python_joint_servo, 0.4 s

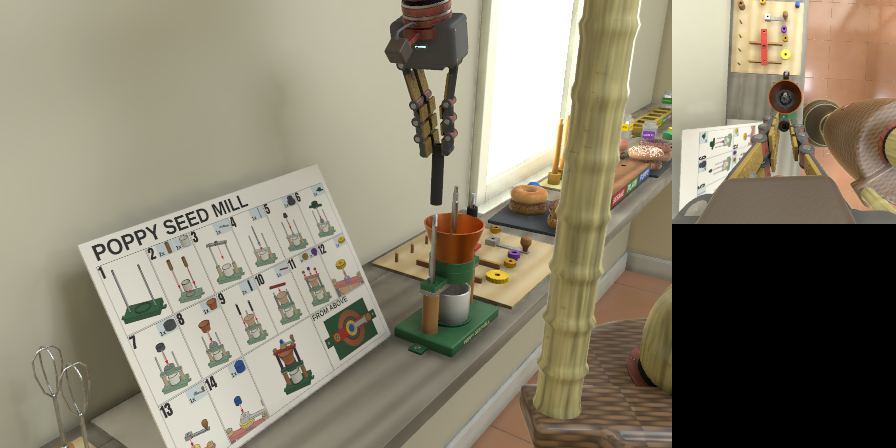R joints -55 -16 26 108 -18 63 93, 326 292 339, 23 -15 -96, -50 -87 1, 15. Torso joints 249. Base. Camera -594 388 564, 93 5 -36, 5 -100 -1
arm.servo_j([-0.962, -0.286, 0.450, 1.879, -0.310, 1.103, 1.626])
arm.gripper.move(0.015)
torso.move(0.249)
base.move(0.000, 0.000, 0.000)

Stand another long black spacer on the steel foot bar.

arm.servo_j([-0.962, -0.283, 0.474, 1.899, -0.318, 1.057, 1.644])
arm.gripper.move(0.011)
